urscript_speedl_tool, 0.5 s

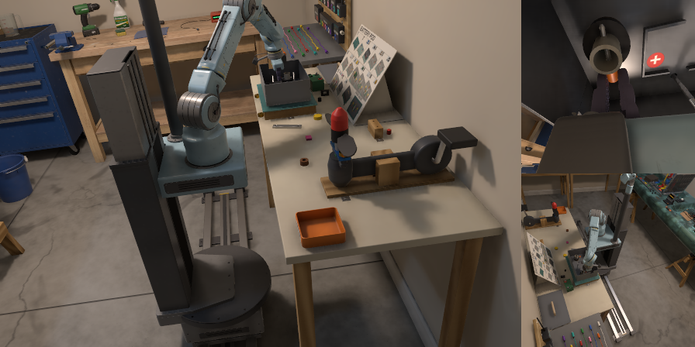R 12 630 1823, 7 100 1, 9 0 -100, 12. Base. Camera 1539, -6 52 85, 99 11 0

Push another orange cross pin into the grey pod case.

speedl(in_tool([0.000, -0.002, 0.000, -0.02, -0.01, 0.00]), a=5)
rq_move(160)
set_base([0.000, 0.000, 0.000])
